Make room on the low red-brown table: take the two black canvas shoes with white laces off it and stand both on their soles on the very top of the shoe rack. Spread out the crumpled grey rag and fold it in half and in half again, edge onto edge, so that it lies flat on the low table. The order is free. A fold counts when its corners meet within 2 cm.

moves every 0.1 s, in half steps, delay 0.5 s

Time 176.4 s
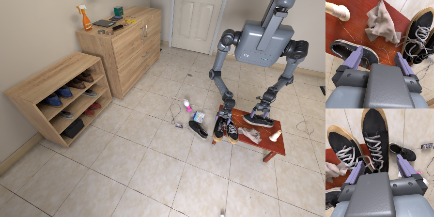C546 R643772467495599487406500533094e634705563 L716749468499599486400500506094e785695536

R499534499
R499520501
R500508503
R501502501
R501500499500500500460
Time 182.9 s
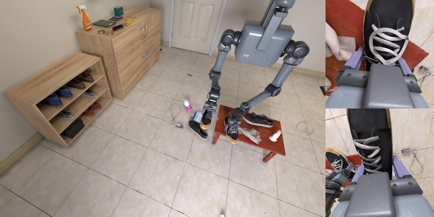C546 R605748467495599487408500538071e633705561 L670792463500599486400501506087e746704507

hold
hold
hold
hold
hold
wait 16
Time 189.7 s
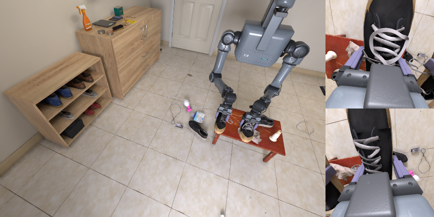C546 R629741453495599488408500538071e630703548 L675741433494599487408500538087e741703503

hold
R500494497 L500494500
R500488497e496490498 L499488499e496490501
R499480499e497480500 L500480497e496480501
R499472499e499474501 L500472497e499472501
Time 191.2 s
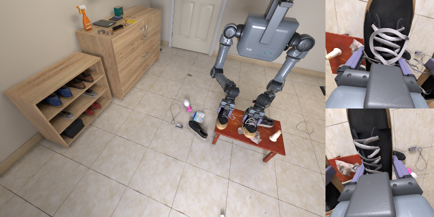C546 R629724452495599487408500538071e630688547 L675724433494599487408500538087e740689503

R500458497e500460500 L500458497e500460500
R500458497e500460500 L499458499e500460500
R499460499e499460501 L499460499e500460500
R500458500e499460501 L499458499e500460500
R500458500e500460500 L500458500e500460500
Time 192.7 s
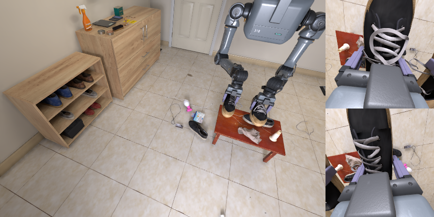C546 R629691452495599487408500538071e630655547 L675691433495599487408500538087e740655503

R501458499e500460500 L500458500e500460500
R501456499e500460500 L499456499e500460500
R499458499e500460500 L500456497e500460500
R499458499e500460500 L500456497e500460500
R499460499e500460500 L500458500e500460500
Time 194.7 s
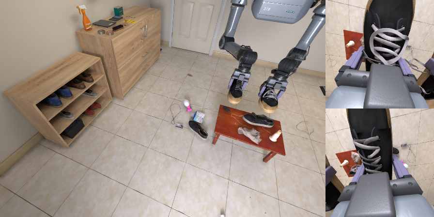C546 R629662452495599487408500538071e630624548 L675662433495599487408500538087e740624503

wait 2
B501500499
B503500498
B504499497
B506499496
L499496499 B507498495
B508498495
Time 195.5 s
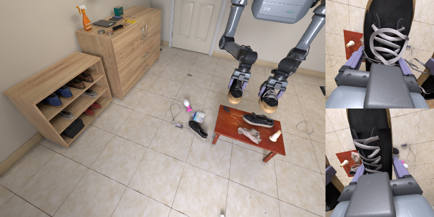C546 R629662452495599487408500538071e630624548 L675662433495599487408500538087e740624503

B508498494
B509498494
B510498494
B510498493
B509498493
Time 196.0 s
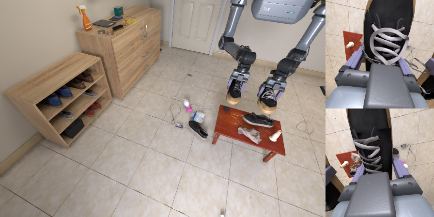C546 R626662451495599488408500540071e628624546 L672662431494599487408500540087e737624500

B509498494
B509498494
B508498494
B507498495
B506498496
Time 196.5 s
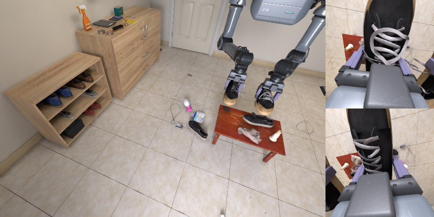C546 R620662448494599488409500542071e625624543 L665661427494599487409500542087e733624494

B505499497
B503499498
hold
B501500499
hold
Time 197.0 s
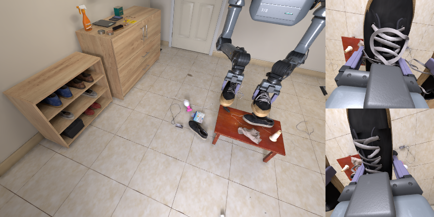C546 R615662446494599488410500544071e622624541 L660661424494599488410500544087e729624490

B503500498
B505499497
B506498496
B507498495
B508498495
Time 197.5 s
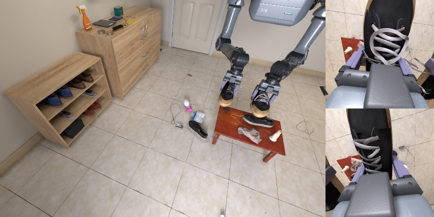C546 R614662446494599488410500545071e621624541 L658662424494599488410500544087e728624489

B508498494
B509498494
B510498493
B510498493
B509498493
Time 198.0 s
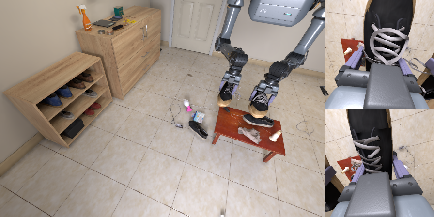C546 R610662444494599488411500546071e619624539 L655662422494599488411500546087e725624486

B509498494
B509498495
B508498495
B506498495
B505498496
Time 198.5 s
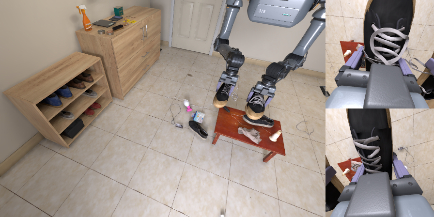C546 R605661442493599488412500548071e616624537 L648661418493599488412500548087e720624480

B504499497
B503500498
hold
hold
B502499499
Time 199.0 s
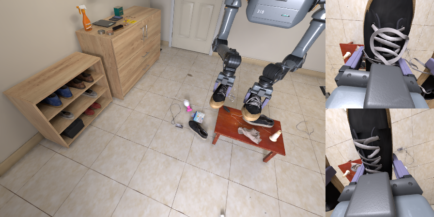C546 R600661440493599488413500550071e613624535 L643661416493599488413500550087e716624477

B504499498
B505499496
B506498495
B507498495
B508498495
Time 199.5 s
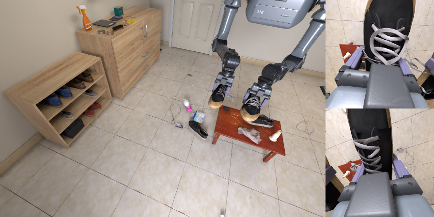C546 R599662440493599488414500550071e612624535 L642661415493599488413500550087e715624476

B509498494
B510498493
B510498493
B510498494
B509498494
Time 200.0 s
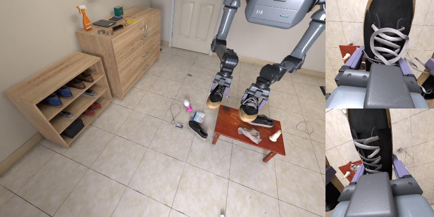C546 R595662439493599488414500552071e610624533 L638662413493599488414500551087e712624473

B509498494
B508498494
B507498495
B506498496
B505499497
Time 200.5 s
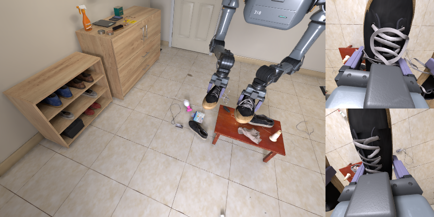C546 R589662437493599489416500554071e606624531 L631661410492599488416500554087e707624468

B503499498
hold
B501500499
hold
B503500498
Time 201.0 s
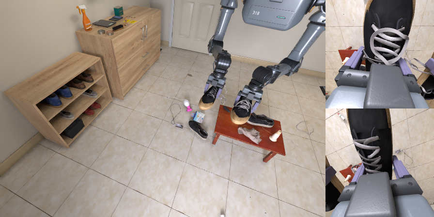C546 R584662436492599489417500555071e603624529 L626661408492599489417500555087e703624464

B505499497
B506498496
B507498495
B508498494
B509498494
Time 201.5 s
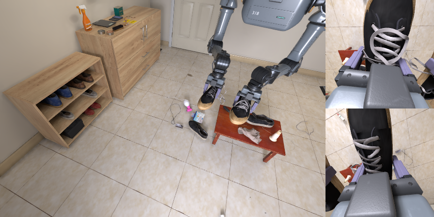C546 R583662436492599489417500556071e603624529 L625662408492599489417500556087e702624464

B509498494
B509498494
B510498493
B510498493
B509498494
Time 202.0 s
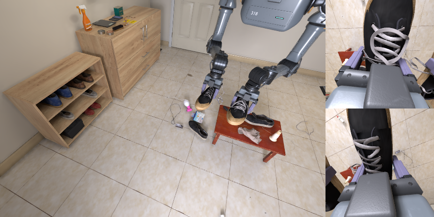C546 R579662435492599489418500557071e600624528 L620662406492599489418500557087e698624460

B508498494
B507498495
B507498496
B506498496
B504499497
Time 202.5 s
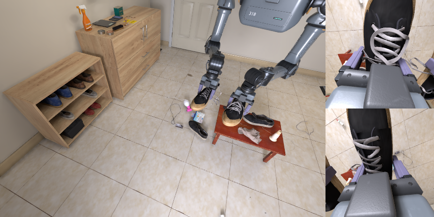C546 R573662433492599489420500559071e596624526 L613661403492599489419500559087e692624456

hold
B501500499
hold
B502500499
B504499498
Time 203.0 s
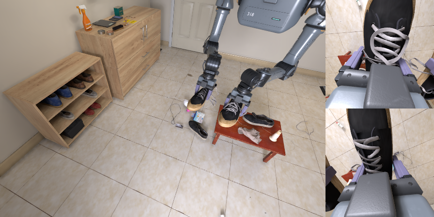C546 R568661432492599489421500561071e594624524 L608661402491599489421500561087e689624453

B505498496
B506498495
B508499495
B509498495
B509498494
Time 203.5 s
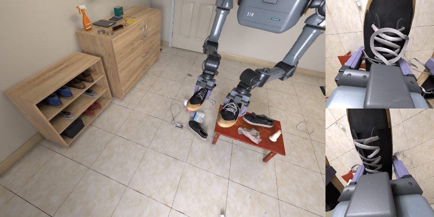C546 R567662432492599489421500561071e593624524 L607662402491599489421500561087e688624452

B509498493
B509498493
B510498493
B510498494
B509498494
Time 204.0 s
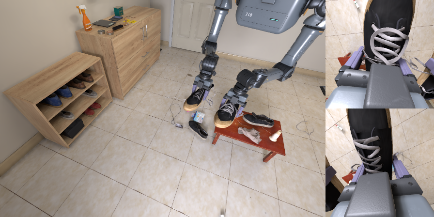C546 R563662431491599489422500563071e590624523 L602661400491599489422500562087e683624449

B508498494
B507498495
B506498496
B504499497
B503499498
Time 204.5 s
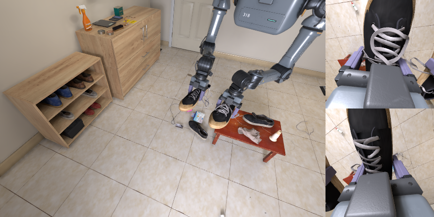C546 R556661430491599490424500565071e586624521 L594661398491599490424500564087e677624445

hold
B501500499
B502500499
B503499498
B504499497
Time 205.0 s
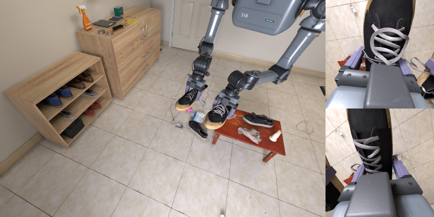C546 R552661430491599490425500566071e584624520 L590661397491599490425500566087e674624443

B505499496
B507498495
B508498495
B509498494
B509498494
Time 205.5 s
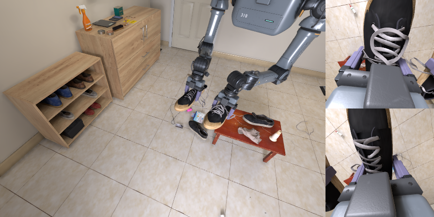C546 R551662430491599490425500566071e583624520 L589661397491599490425500566087e672624442

B510498493
B510498493
B509498494
B509498494
B509498494
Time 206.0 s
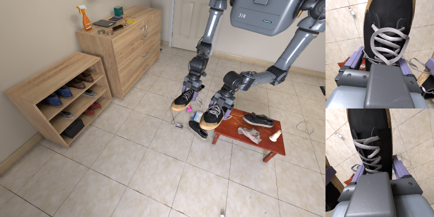C546 R546662429491599490427500568071e580624519 L583661395491599490426500568087e667624439

B508498495
B506498495
B505499496
B504499497
hold
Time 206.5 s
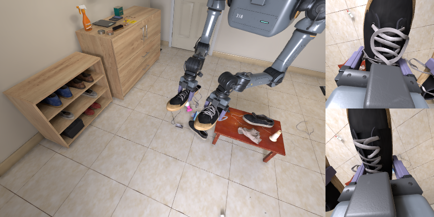C546 R540662429491599490428500570071e576624517 L576662394490599490428500570087e661624435

B501500499
B501500499
B502499499
B504499498
B505499497
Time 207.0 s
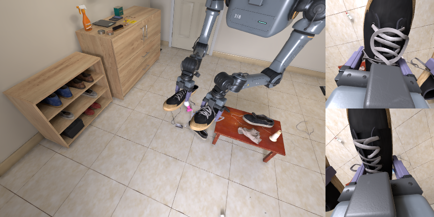C546 R536662429490599490429500571071e574624517 L572661393490599490429500571087e658624433

B506499496
B508498495
B509498494
B509498493
B509498493
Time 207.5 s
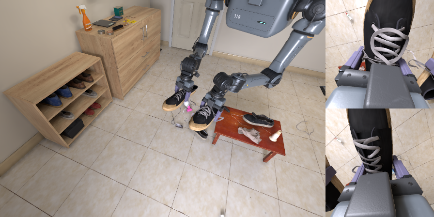C546 R535662429490599491430500571071e572624516 L570662393490599490430500571087e657624432

B509497494
B510497494
B510498494
B509498494
B508498494
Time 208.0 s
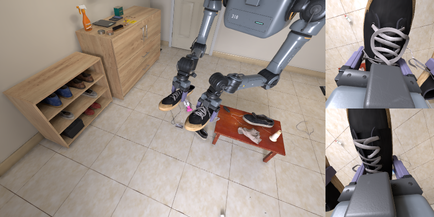C546 R529661428490599491431500573071e569624515 L564661392490599491431500573087e651624429

B507499495
B506499496
B504499497
B503499497
hold
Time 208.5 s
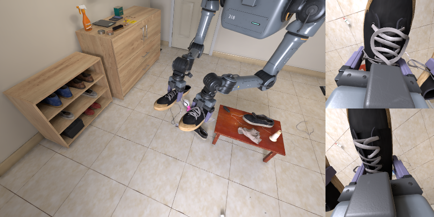C546 R523661428490599491433500574071e565624514 L557661391490599491433500574087e645624426

hold
B502500499
B503499498
B505499497
B506499496
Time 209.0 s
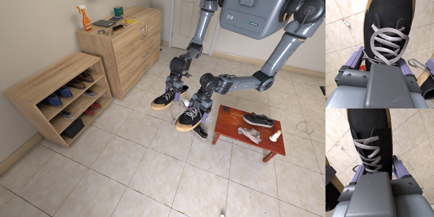C546 R520662428490599491434500575071e563624514 L553661391490599491434500575087e642624425

B507498495
B508498495
B509498494
B509498494
B509498493
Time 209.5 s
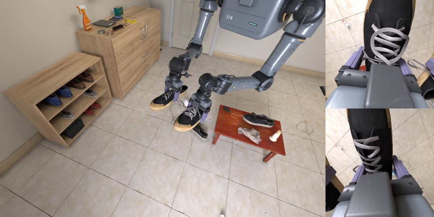C546 R518662428490599491435500576071e562624513 L551662391489599491434500576087e640624424

B510497493
B510497494
B509498494
B508499494
B507499495
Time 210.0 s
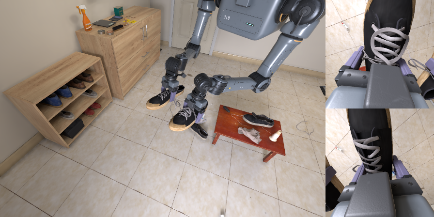C546 R513662428489599491436500577071e558624512 L545661390489599491436500577087e634624421

B506498496
B505498497
B503499498
hold
hold
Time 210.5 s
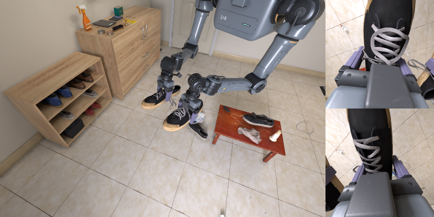C546 R507662429489599492438500579071e554624511 L538661389489599492438500579087e628624419

hold
B501500499
hold
B502500499
hold
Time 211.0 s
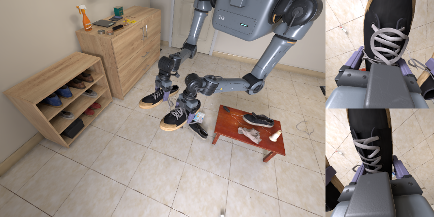C546 R505661429489599492439500579071e553624511 L535661389489599492439500579087e627624418

B502499499
B502499498
B503499498
B503500498
B503500498
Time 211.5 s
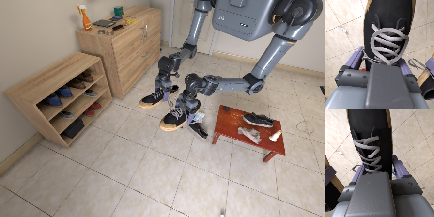C546 R504662429489599492439500579071e553624511 L535661389489599492439500579087e626624418

B503499498
B503499498
B504499497
B505499497
B505499497
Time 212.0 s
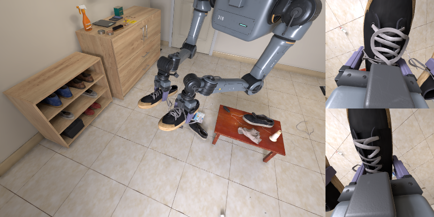C546 R502662429489599492440500580071e551624511 L533661389489599492439500580087e624624417

B505499497
B505499496
B505499496
B505498496
B506498496
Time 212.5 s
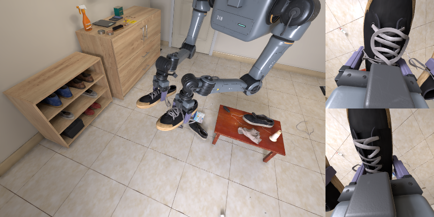C546 R500662429489599492440500580071e550624511 L530661389489599492440500580087e621624416

B506499496
B507499495
B507498495
B507498495
B507498495
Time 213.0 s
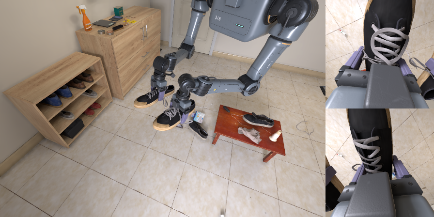C546 R497662430489599492442500581071e547624510 L526661389489599492441500581087e617624415

B508498495
B508498495
B508498494
B509498494
B509498494
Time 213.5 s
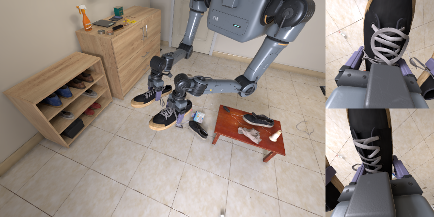C546 R492662430489599492443500582071e544624510 L520661389489599492443500582087e613624413

B509498494
B509498494
B509498493
B510498493
B510498493
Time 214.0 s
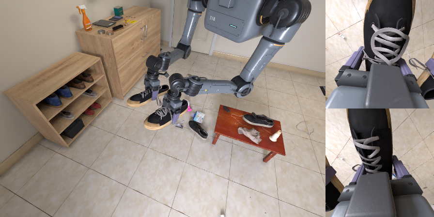C546 R487662431489599493445500583071e540624510 L514662389488599493445500583087e607624411

B510497493
B511497493
B511498493
B511498492
B511497492
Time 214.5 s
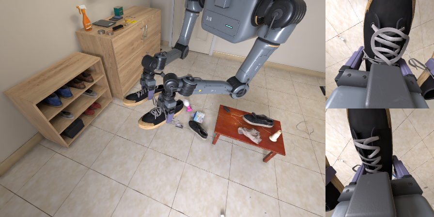C546 R480662432488599493447500585071e536624509 L507662390488599493447500585087e600624409

B511497492
B512497492
B512497492
B512497492
B512497492
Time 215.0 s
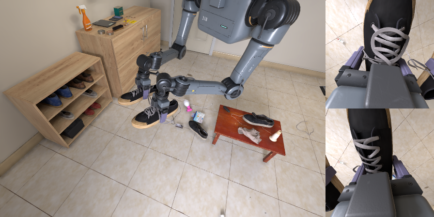C546 R473662433488599493450500586071e531624509 L499661390488599493449500586087e592624407

B513497491
B513497491
B513497491
B513497491
B513497491
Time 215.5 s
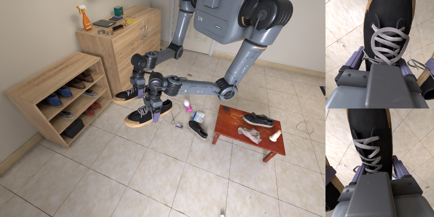C546 R466662435488599494452500588071e526624509 L490661391488599494452500588087e583624405

B513497491
B514497490
B514496490
B514496490
B514497491
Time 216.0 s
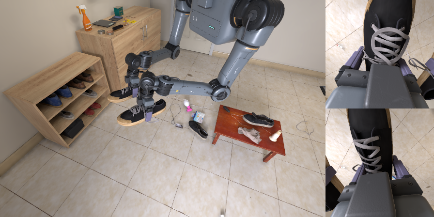C546 R458662437488599494455500590071e520624509 L480661392488599494455500589087e574624403

B515497490
B515497490
B515496490
B515496490
B515496490
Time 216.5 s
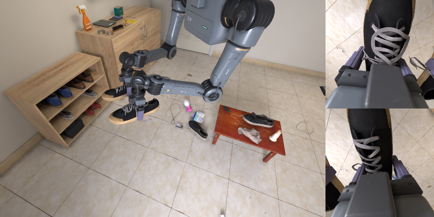C546 R449662440488599494459500591071e514624509 L469661394487599494459500591087e564624401

B515497489
B515497489
B515496489
B515496490
B516496490
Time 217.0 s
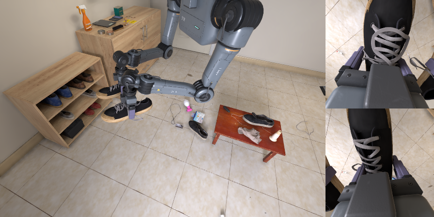C546 R439662443487599495462500593071e507624509 L458661397487599495462500593087e553624399

B516496489
B516496489
B516496489
B516496489
B516496488
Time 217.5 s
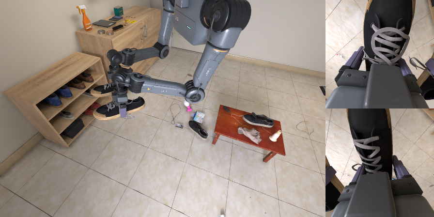C546 R430662447487599496466500594071e501624510 L447662400487599496466500594087e541624398

B516496488
B517496489
B517496489
B517496489
B516496489
